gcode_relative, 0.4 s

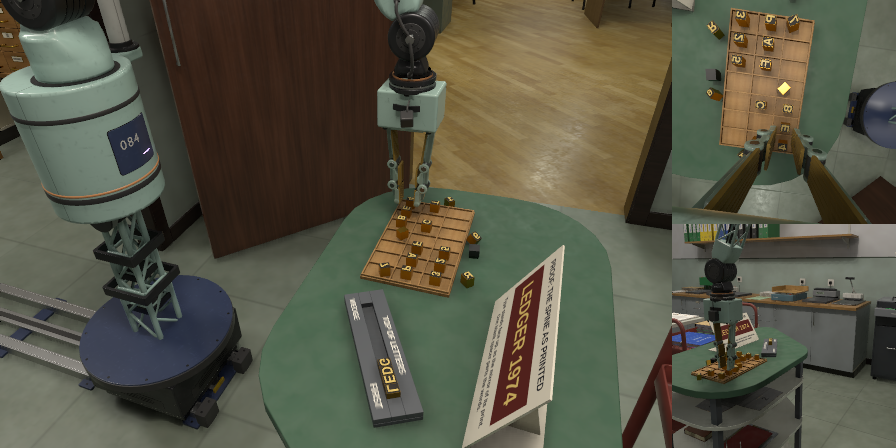R 815 71 64, 0 -1 -100, -100 0 0, 30. Camera 1049 -858 647, -33 75 -57, 93 37 -6

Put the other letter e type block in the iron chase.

G91 G1 X-0.9 Y0.5 Z-3.0
